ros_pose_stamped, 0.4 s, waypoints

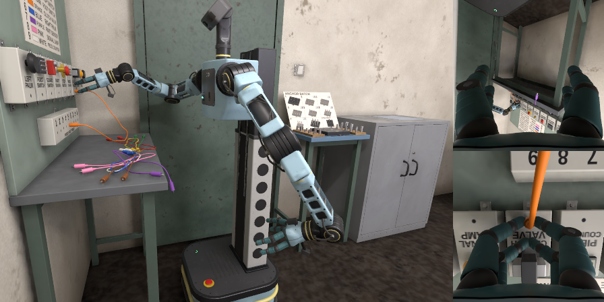R 637 -324 1088, 94 -1 -34, 1 100 0, 7, tips 19 -11 129, 19 13 130, -19 5 128, -19 -5 128. L 1 365 605, 64 -67 -39, 68 72 -12, 112, tips 19 66 131, 19 -66 131, -19 -66 131, -19 66 131. Base. Camera 420 1070 1101, -34 -91 -24, -94 34 2
right_pose: {position: {x: 0.6371, y: -0.3244, z: 1.0885}, orientation: {x: 0.004, y: 0.819, z: -0.002, w: 0.574}}
right_gripper: {position: 0.0075}
right_thumb: {thumb_x: 0.0191, thumb_y: -0.0107, thumb_z: 0.1295}
right_index: {index_x: 0.0186, index_y: 0.0129, index_z: 0.1299}
right_middle: {middle_x: -0.0186, middle_y: 0.0052, middle_z: 0.1279}
right_ring: {ring_x: -0.0186, ring_y: -0.0046, ring_z: 0.1280}
left_pose: {position: {x: 0.0006, y: 0.3648, z: 0.6050}, orientation: {x: 0.275, y: 0.786, z: -0.250, w: 0.494}}
left_gripper: {position: 0.1117}
left_thumb: {thumb_x: 0.0186, thumb_y: 0.0660, thumb_z: 0.1311}
left_index: {index_x: 0.0186, index_y: -0.0661, index_z: 0.1310}
left_middle: {middle_x: -0.0186, middle_y: -0.0661, middle_z: 0.1310}
left_ring: {ring_x: -0.0186, ring_y: 0.0661, ring_z: 0.1311}
base: {forward: 0.0000, left: 0.0000, turn_left: 0.000}

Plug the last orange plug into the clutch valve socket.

right_pose: {position: {x: 0.6343, y: -0.3242, z: 1.0891}, orientation: {x: 0.006, y: 0.818, z: -0.002, w: 0.575}}
right_gripper: {position: 0.0000}
right_thumb: {thumb_x: 0.0190, thumb_y: 0.0122, thumb_z: 0.1165}
right_index: {index_x: 0.0186, index_y: -0.0211, index_z: 0.1079}
right_middle: {middle_x: -0.0186, middle_y: -0.0223, middle_z: 0.1084}
right_ring: {ring_x: -0.0186, ring_y: 0.0234, ring_z: 0.1080}
left_pose: {position: {x: 0.0013, y: 0.3651, z: 0.6048}, orientation: {x: 0.275, y: 0.787, z: -0.251, w: 0.493}}
left_thumb: {thumb_x: 0.0186, thumb_y: 0.0661, thumb_z: 0.1310}
left_ring: {ring_x: -0.0186, ring_y: 0.0661, ring_z: 0.1310}
base: {forward: 0.0001, left: 0.0001, turn_left: 0.001}
